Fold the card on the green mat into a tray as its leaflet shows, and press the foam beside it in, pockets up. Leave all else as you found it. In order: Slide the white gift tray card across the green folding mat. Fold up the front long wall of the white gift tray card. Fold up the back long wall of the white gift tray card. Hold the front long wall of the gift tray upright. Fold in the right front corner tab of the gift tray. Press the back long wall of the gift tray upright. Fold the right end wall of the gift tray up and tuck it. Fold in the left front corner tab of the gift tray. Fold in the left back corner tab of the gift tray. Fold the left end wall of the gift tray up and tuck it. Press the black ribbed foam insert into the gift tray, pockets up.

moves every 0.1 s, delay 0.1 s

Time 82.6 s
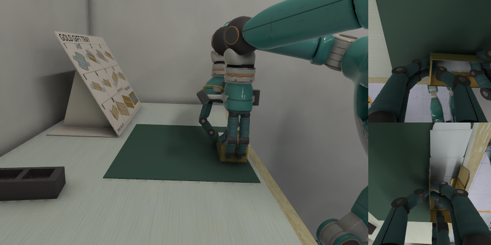C515 R523551418494598480600506500000t500494645i512507646m488506645e550486500 L528552393500600500502500600000t500509644i512495645m488494646e581479343

R499501500498499500500t500497500i500503500m500503500
Rt500496500i500504500m500504500
R500499500501500500500t500486500i500512500m500513500
R500496500t500479500i500520500m500521501
R500493499500500500500t500475501i500522501m500526501
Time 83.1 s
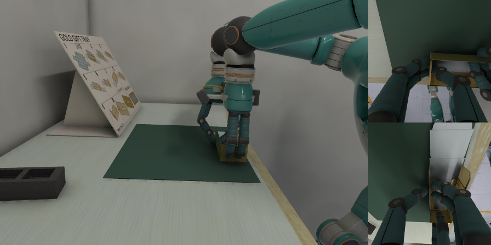C515 R522552419494598480600506501008t500487645i512513646m488512646e550487500 L528552394500600500502500600000t500509644i512495645m488495646e581479343

R501490500499501500500t500474501i500526501m500526501
R501488500t500482500i500519500
R501486499500502500500m500511500
R501485499500503500500i500507499e502489499 L499500499500501500500
R503484499499504500500i500502500 L494500497499505500500
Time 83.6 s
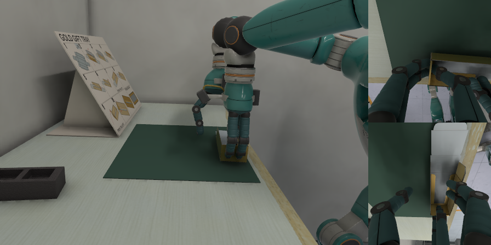C515 R523546418494598480600506499070t500456646i512543647m488543647e551484500 L528552394500600500502500600000t500509644i512495645m488494646e582479343

R505483499499506500500 L489500495499511500500
R507484498499510500500 L484500493499517501500
R509486496499513500500 L480500491498520501500
R510492496499515499500 L479501490498521501500
R510497497499514499500 L479501491498521501500
